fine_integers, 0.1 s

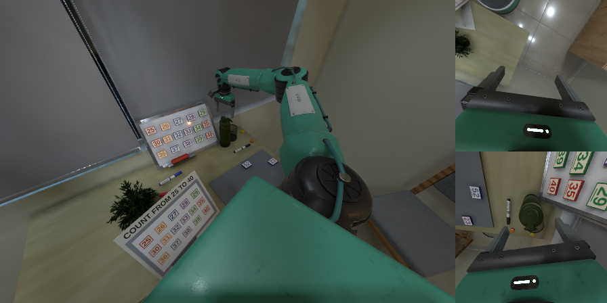R 632 -667 1006, 0 0 -100, 100 6 0, 100. L 504 497 1304, 0 0 -100, 0 100 0, 110. Base. Head -50 45. Camera 107 -63 1489, 45 -54 -71, -77 -64 0
63211,-66718,100592,21498,22864,-38,10026,50402,49653,130402,2,-31399,10,11000,0,0,0,-8759,7898

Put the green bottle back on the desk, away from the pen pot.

63160,-66631,99730,21502,22861,-39,10026,50422,49647,130397,2,-31409,15,11000,-1,5,3,-8753,7897
